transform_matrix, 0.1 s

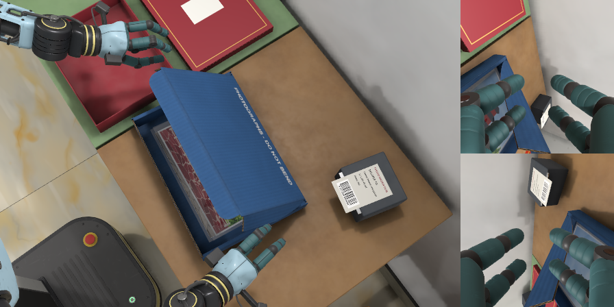R 481 -294 220, 88 8 -47, -47 -5 -88, 24, tips 18 -21 131, 19 20 131, -19 20 131, -19 -20 131. L 560 163 221, 80 -38 -47, 42 -21 88, 25, tips 19 21 131, 19 -20 131, -19 -20 131, -19 20 131. Base. Camera 331 -358 1221, 19 23 -95, 79 -61 1
right matrix: 0.097 -0.465 0.880 0.481 -0.995 -0.047 0.084 -0.294 0.003 -0.884 -0.468 0.220; gripper: 0.024; thumb: 0.018 -0.021 0.131; index: 0.019 0.020 0.131; middle: -0.019 0.020 0.131; ring: -0.019 -0.020 0.131
left matrix: 0.432 0.422 0.797 0.560 0.902 -0.209 -0.378 0.163 0.007 0.882 -0.471 0.221; gripper: 0.025; thumb: 0.019 0.021 0.131; index: 0.019 -0.020 0.131; middle: -0.019 -0.020 0.131; ring: -0.019 0.020 0.131
base: 0.000 0.000 0.000

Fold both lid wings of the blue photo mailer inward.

right matrix: 0.089 -0.466 0.880 0.479 -0.996 -0.044 0.077 -0.294 0.003 -0.884 -0.468 0.219
left matrix: 0.425 0.423 0.800 0.558 0.905 -0.204 -0.373 0.163 0.005 0.883 -0.469 0.221; middle: -0.019 -0.021 0.131
